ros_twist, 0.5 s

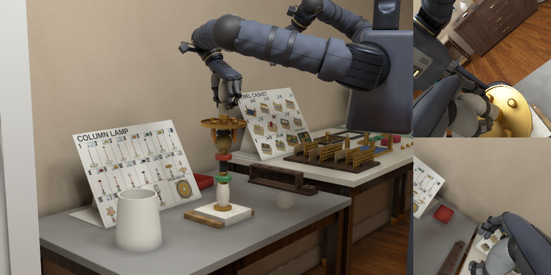R 426 -215 473, 0 0 -100, 98 -22 0, 50, tips 15 14 124, 24 79 125, 6 79 125, -10 40 67, -21 39 60. L 483 119 359, -1 0 -100, 96 -28 0, 27, tips 15 -25 124, 24 -67 126, 6 -67 125, -10 -40 66, -21 -39 60. Base. Camera -208 1562 560, 45 -87 -19, -89 -46 0

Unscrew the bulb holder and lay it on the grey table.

right_twist: {linear: {x: 0.000, y: 0.000, z: 0.000}, angular: {x: 0.00, y: 0.00, z: 0.00}}
right_gripper: {position: 0.050}
right_thumb: {thumb_x: 0.000, thumb_y: 0.000, thumb_z: 0.000}
right_index: {index_x: 0.000, index_y: 0.000, index_z: 0.000}
right_middle: {middle_x: 0.000, middle_y: 0.000, middle_z: 0.000}
right_ring: {ring_x: 0.000, ring_y: 0.000, ring_z: 0.000}
right_little: {little_x: 0.000, little_y: 0.000, little_z: 0.000}
left_twist: {linear: {x: 0.000, y: 0.001, z: 0.000}, angular: {x: 0.00, y: -0.01, z: 0.52}}
left_gripper: {position: 0.009}
left_thumb: {thumb_x: 0.003, thumb_y: -0.027, thumb_z: -0.009}
left_index: {index_x: -0.001, index_y: 0.013, index_z: -0.004}
left_middle: {middle_x: 0.000, middle_y: 0.013, middle_z: -0.005}
left_ring: {ring_x: 0.000, ring_y: -0.001, ring_z: -0.005}
left_little: {little_x: 0.001, little_y: -0.001, little_z: -0.005}
cmd_vel: {linear: {x: 0.000, y: 0.000}, angular: {z: 0.000}}
